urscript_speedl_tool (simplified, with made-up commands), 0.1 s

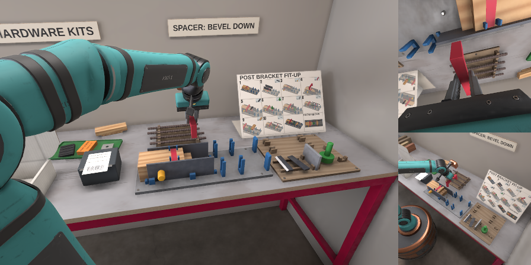R -35 360 746, -7 92 39, -99 0 -17, 19. Camera 510, -1 49 87, 100 2 0

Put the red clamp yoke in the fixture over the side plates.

speedl(in_tool([0.169, 0.136, -0.079, 0.00, 0.00, 0.00]), a=5)
rq_move(255)
